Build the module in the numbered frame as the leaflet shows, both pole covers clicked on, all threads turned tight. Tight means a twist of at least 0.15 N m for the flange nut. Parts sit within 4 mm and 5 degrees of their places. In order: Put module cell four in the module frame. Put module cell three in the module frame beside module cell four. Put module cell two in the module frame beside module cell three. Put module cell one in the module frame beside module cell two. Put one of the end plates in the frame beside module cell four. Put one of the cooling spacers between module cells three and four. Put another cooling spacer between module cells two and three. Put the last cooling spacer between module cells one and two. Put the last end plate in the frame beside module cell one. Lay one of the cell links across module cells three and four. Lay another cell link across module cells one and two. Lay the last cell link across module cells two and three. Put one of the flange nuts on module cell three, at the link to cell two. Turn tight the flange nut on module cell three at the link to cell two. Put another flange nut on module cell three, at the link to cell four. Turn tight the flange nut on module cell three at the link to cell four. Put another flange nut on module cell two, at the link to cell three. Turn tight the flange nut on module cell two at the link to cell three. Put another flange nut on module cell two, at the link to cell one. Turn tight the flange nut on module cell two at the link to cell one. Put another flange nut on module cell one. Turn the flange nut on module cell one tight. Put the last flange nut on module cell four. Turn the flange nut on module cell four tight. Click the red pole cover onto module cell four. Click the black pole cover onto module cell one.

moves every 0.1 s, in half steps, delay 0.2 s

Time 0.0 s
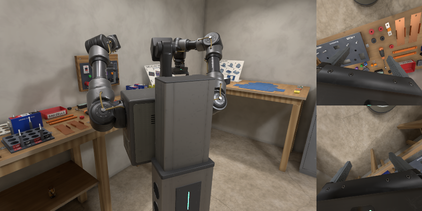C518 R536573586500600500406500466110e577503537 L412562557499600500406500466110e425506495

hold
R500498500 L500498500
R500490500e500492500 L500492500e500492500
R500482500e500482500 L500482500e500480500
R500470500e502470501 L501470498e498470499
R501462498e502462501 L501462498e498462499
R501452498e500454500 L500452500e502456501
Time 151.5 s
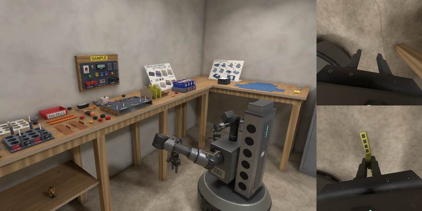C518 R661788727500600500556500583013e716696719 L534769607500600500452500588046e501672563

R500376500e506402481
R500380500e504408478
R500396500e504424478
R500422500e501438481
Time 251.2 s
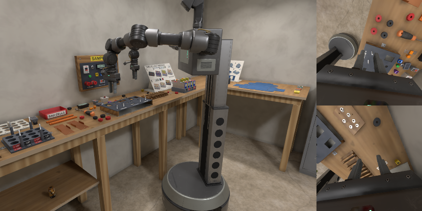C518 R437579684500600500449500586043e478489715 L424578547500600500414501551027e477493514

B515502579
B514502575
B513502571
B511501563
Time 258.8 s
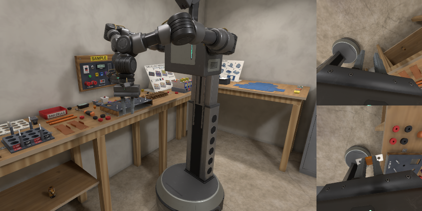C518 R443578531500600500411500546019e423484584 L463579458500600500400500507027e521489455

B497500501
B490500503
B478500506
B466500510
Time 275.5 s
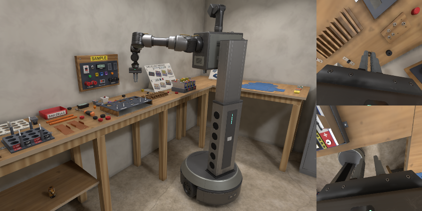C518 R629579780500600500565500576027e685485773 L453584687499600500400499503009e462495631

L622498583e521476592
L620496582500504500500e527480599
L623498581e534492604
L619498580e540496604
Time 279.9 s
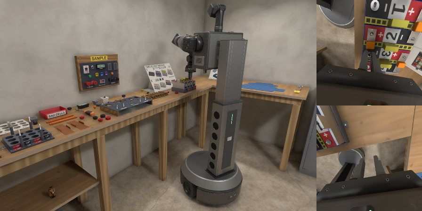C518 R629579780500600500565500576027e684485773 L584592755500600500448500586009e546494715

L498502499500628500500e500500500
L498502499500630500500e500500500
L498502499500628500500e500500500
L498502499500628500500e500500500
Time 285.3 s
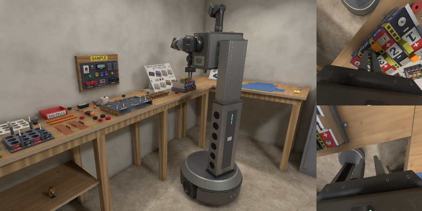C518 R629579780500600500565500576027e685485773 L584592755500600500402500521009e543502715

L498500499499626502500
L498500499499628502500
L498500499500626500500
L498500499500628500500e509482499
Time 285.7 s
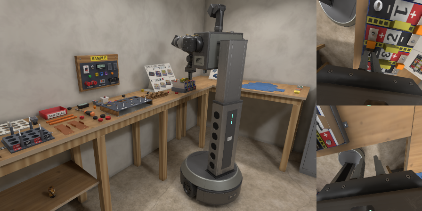C518 R629579780500600500565500576027e684484773 L584592755500600500443500582009e546496716

L498500499500628500500e504492500
L498500499500626500500e500500500
L498500499500628500500e500500500
L498500499500628500500e502504501
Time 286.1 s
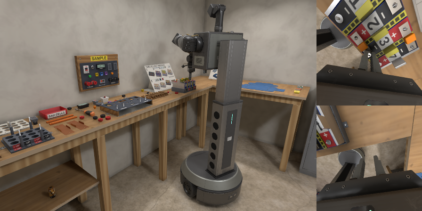C518 R629579780500600500565500576027e684485773 L584592755500600500533500594009e547493715

L497500501500628500500e502504501
L497500501500626500500e496504500
L497500501500624500500e500500500
L497500501500626500500e500500500
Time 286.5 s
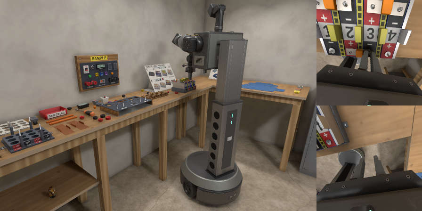C518 R629579780500600500565500576027e684484773 L584592755500600500588500547009e547494715

L497502501500628500500e500500500
L497502501500626500500e500500500
L498502499500626500500e500500500
L498502499500628500500e500500500
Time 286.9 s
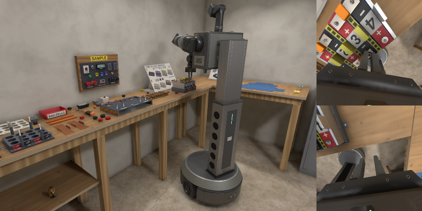C518 R629579780500600500565500576027e684484773 L584592755500600500594500467009e546494715

L500502500500626500500e500500500
L500502500500602500500
L500502500500558500500
hold
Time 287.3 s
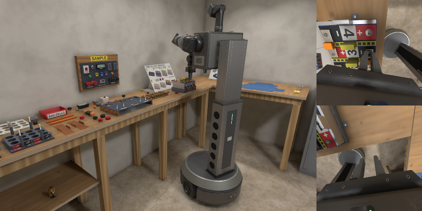C518 R629579780500600500565500576027e684484773 L584592755500600500542501409009e547493715

hold
hold
L498500499500500500510
L500500500500498500505
hold
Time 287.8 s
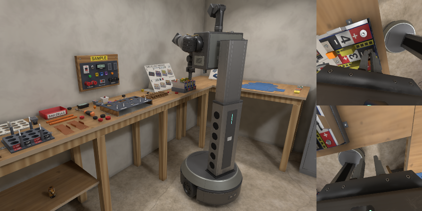C518 R629579780500600500565500576027e684484773 L584592755500600500534500406010e547493715

hold
L500500500
hold
L500498500500474500500
L500496500500426500500
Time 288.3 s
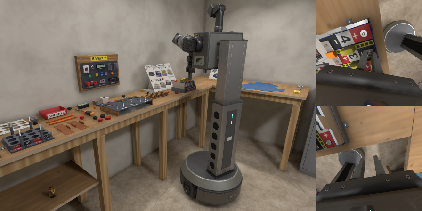C518 R629579780500600500565500576027e684484773 L584593755500600500535500406014e547493715

L500494500500386500500
L500492500500368500500
L498492499500364500500
L501496498500364500500e491520501
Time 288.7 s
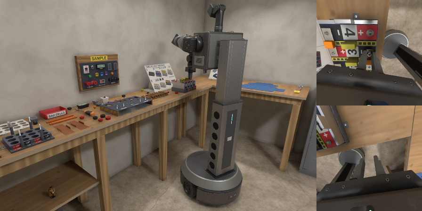C518 R629579780500600500565500576027e684484773 L584592755500600500583500444014e545497715

L501498498500364500500e496506500
L500500500499366502500e504500501
L498500499499366502500e502500501
L500500500500366500500e500496500
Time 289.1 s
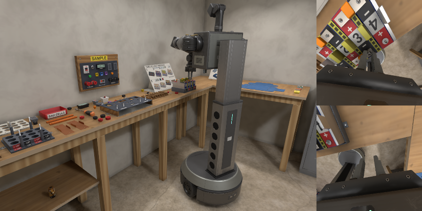C518 R629579780500600500565500576027e684484773 L584591755500600500598500519014e544500715

L500500500500366500500e500498500
L498500499500364500500e498504499
L501500498500364500500e497502501
L500500500500364500500e500494500
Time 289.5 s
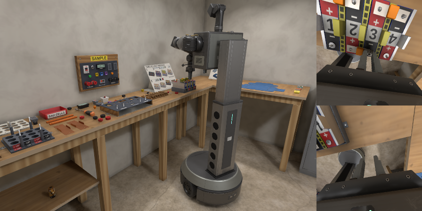C518 R629579780500600500565500576027e684484773 L584591755500600500538500593014e544500715

L500504500499364502500
L500508500499366502500e504512501
L501510498500364500500e500508500
L500506500500364500500e499504502
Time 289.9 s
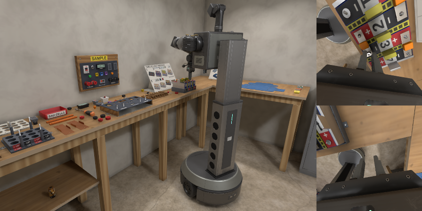C518 R629579780500600500565500576027e684484773 L584591755500600500462500592014e544501716

L500502500500380500500e499500502
L501500498500410500500
L499500497500446500486
L498500499500476500500
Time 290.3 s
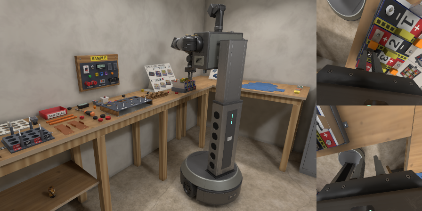C518 R629579780500600500565500576027e684485773 L584593755500600500406500533014e544501716

L500500500
hold
hold
hold
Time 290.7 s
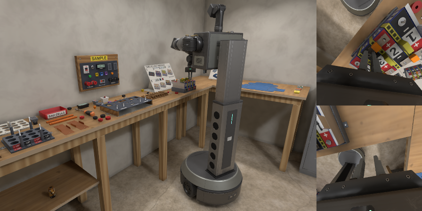C518 R629579780500600500565500576027e684484773 L584593755500600500402500517009e543502715

L498500499500524500500e502486501
L498500499500568500500
L498500499500608500500
L498500499500624500500
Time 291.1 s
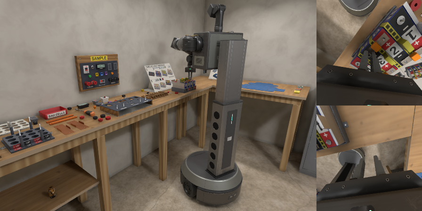C518 R629579780500600500565500576027e684485773 L584593755500600500406500534009e544500715

L498500499500628500500e515464500
L498500499500628500500e515472500
L498500499500628500500e511484500
L498500499500626500500e506498500
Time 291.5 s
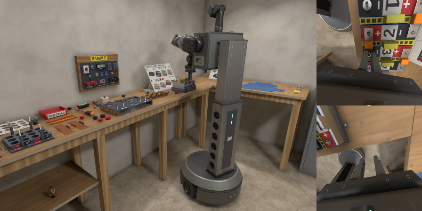C518 R629579780500600500565500576027e684484773 L584593755500600500462500592009e546494715

L498500499500626500500e500498500
L498500499500626500500e500500500
L498500499500626500500e500502500
L498500499500626500500e500502500
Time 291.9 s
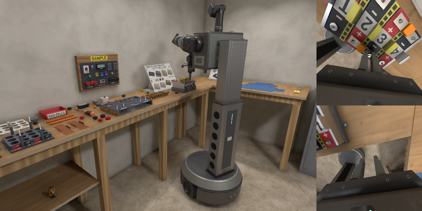C518 R629579780500600500565500576027e684484773 L584593755500600500543500590009e547494715

L498500499500628500500e500502500
L498500499500626500500e500500500
L498500499500626500500e500502500
L498500499500626500500e500500500
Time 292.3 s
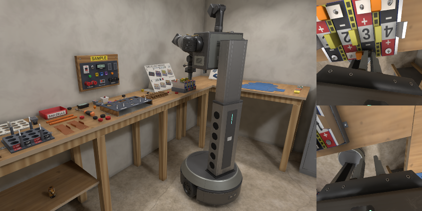C518 R629579780500600500565500576027e684484773 L584593755500600500598500519009e547494715

L498500499500628500500e500500500
L498500499500626500500e500496500
L498500499500626500500e500498500
L498500499498626499500e500498500
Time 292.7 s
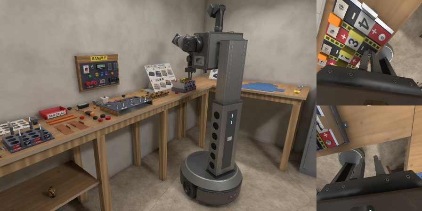C518 R629579780500600500565500576027e684484773 L584593755500600501580500440009e546494715

L498500499500604500500
L498500499500558500500
hold
hold
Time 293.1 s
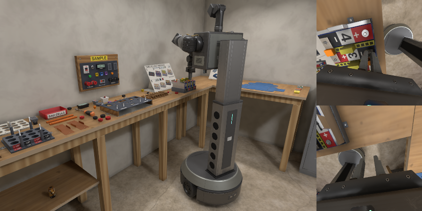C518 R629579780500600500565500576027e684484773 L584593755500600501535500406009e547493715

L498500499499500502500
hold
hold
L498500499500500500510
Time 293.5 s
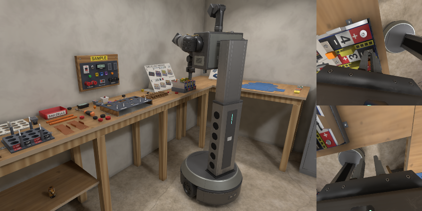C518 R629579780500600500565500576027e684484773 L584593755500600500534500406009e547493715

L498500499500500500505
hold
L500500500
hold
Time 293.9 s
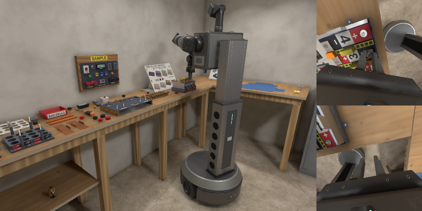C518 R629579780500600500565500576027e684484773 L584593755500600500534500406014e547493715

hold
L501500498500492500500
L500496500500450500500
L500492500500402500500
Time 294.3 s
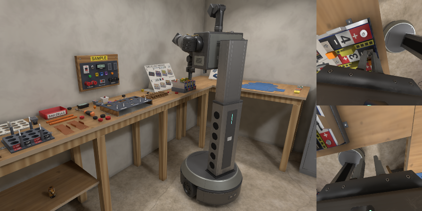C518 R629579780500600500565500576027e684484773 L584593755500600500538500407014e547493715

L500490500500372500500
L498492499500366500500
L500494500500364500500
L501498498500366500500e494514500
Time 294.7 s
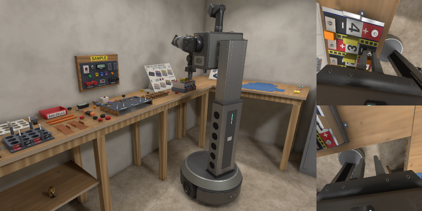C518 R629579780500600500565500576027e684484773 L584591755500600500593500464014e544498715

L500500500499366502500e501502503
L498500499499366502500e504494500
L500500500499366502500e501502503
L501498498502364501500e496500500
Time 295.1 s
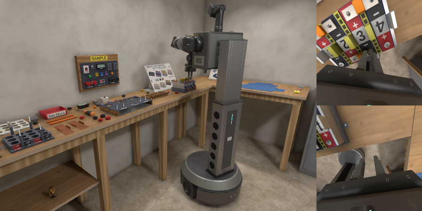C518 R629579780500600500565500576027e684484773 L584591755500600500592500539014e544500715

L500498500502364501500e501498498
L498500499500366500500e497498501
L500500500500366500500e503500499
L500502500500366500500e500502500
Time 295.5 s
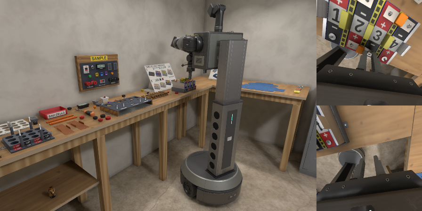C518 R629579780500600500565500576027e684484773 L584591755500600500527500596014e544499715

L500508500500364500500e500508500
L500510500500366500500e500512500
L500510500500364500500e502508501
L501506498500368500500e499508502
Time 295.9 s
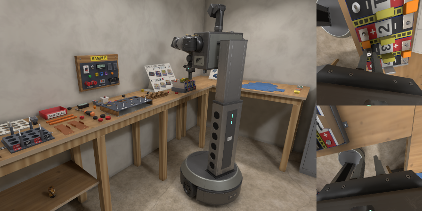C518 R629578780500600500565500576027e684484773 L584592755500600500442500582014e544500715

L500500500500394500500e499498502
L501500498500426500486
L499500497500462500500
hold
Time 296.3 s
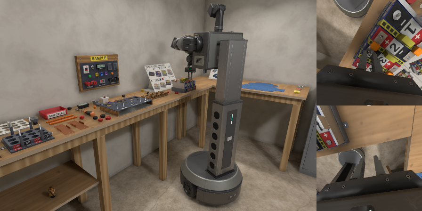C518 R629579780500600500565500576027e684484773 L584593755500600500403500523014e544501715

L498500499
L498500499500508500500
L498500499500546500500e506480500
L498500499500590500500
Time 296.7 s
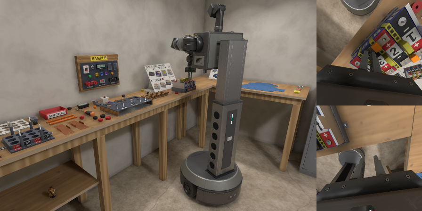C518 R629579780500600500565500576027e684484773 L584593755500600500402500520009e543502715

L498500499500618500500
L498500499500626500500
L498500499499628502500
L498500499499628502500e515480500
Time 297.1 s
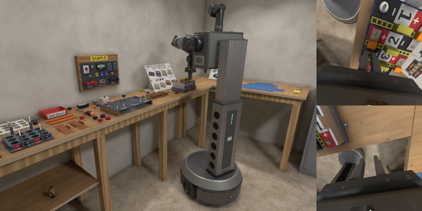C518 R629579780500600500565500576027e684484773 L584593755500600500443500582009e545496716

L498500499500628500500e504492500
L498500499500628500500e498500499
L498500499500628500500e496504500
L498500499500626500500e500500500
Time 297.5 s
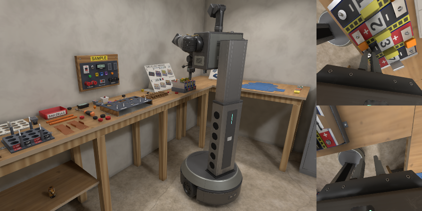C518 R629579780500600500565500576027e684484773 L584593755500600500513500599009e546494715

L498500499500626500500e500500500
L498500499500628500500e500502500
L497500501500626500500e500504500
L497500501500626500500e500498500
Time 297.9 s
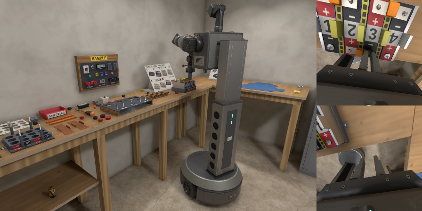C518 R629579780500600500565500576027e684484773 L584593755500600500583500556009e546494715

L497500501500628500500e500496500
L497500501500628500500e500496500
L497500501500626500500e500498500
L498500499500626500500e500500500
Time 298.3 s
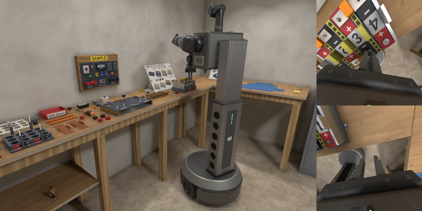C518 R629579780500600500565500576027e684484773 L584593755500600500594500466009e546494715

L498500499500626500500e500500500
L498500499500618500500e500500500
L500500500500580500500
hold
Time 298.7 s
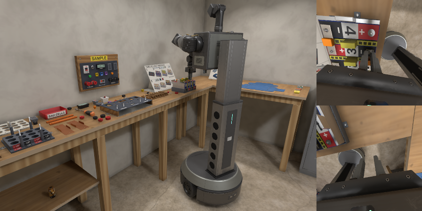C518 R629579780500600500565500576027e684484773 L584593755500600500549500413009e546494715

L500500500500508500500
hold
hold
L498500499500500500510
L498500499500500500505
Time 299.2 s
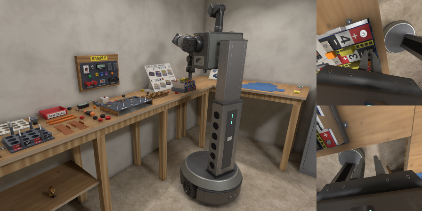C518 R629579780500600500565500576027e684484773 L584593755500600500535500406009e547494715

hold
L500500500
L500498500500474500500
L500494500500426500500
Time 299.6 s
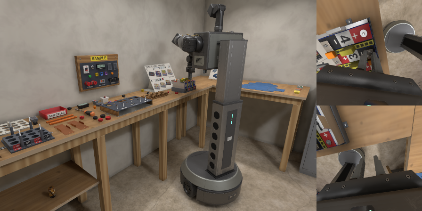C518 R629579780500600500565500576027e684484773 L584593755500600500535500406014e547494715

L500492500500384500500
L500490500500366500500
L500492500500364500500
L501496498499366502500e497516501
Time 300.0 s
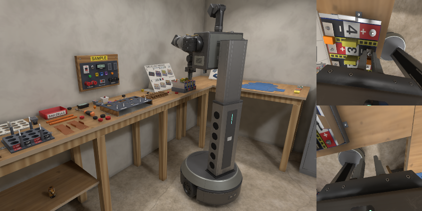C518 R629579780500600500565500576027e684484773 L584592755500600500583500444014e544498715

L501498498499366502500e502504501
L500498500499366502500e501496503
L500500500500364500500e497500501
L500500500500364500500e500498500
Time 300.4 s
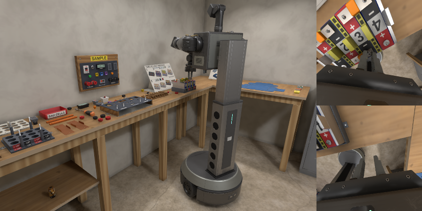C518 R629579780500600500565500576027e684485773 L584591755500600500592500540014e544500715

L498502499500366500500e502498501
Re500502500 L498500499499364502500e500500500
L500498500499364502500e502502501
L501502498499366502500e502504501
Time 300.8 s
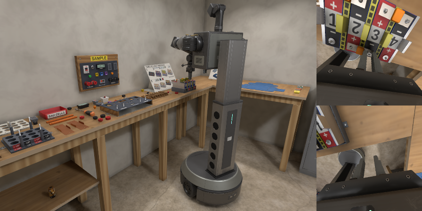C518 R629579780500600500565500576027e684484774 L584591755500600500526500596014e544499715

L502500501502366501500e497500501
L500510500502366501500e500506500
L501514498500366500500e499514502
L498508499500366500500e499508502
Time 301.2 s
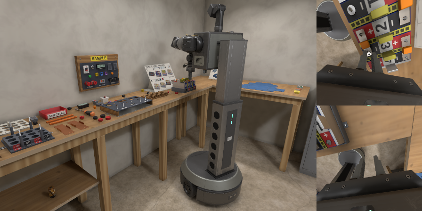C518 R629579780500600500565500576027e684485773 L584592755500600500451500587014e544500715

L500504500500380500500e502498501
L500500500500410500500
L501500498500446500486
L500498500500474500500
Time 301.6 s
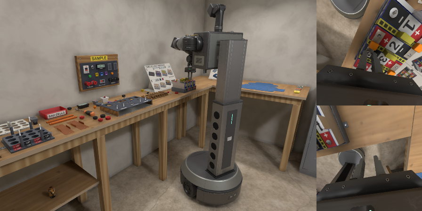C518 R629579780500600500565500576027e684485773 L584593755500600500403500523014e544501716

hold
L498500499
L498500499500526500500
L498500499500570500500
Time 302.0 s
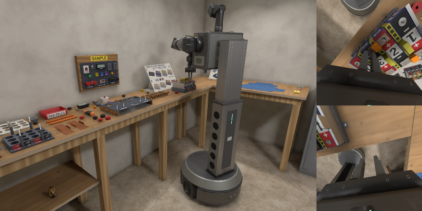C518 R629579780500600500565500576027e684485773 L584593755500600500401500517009e544502716

L498500499500608500500e511470500
L498500499500624500500
L498500499500628500500
L498500499500628500500
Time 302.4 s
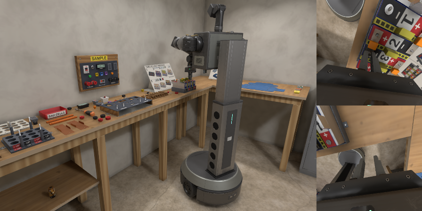C518 R629579780500600500565500576027e684485773 L584593755500600500434500575009e545498716

L498500499500628500500e511486500
L498500499500628500500e504492500
L498500499500628500500e500500500
L498500499500626500500e500500500
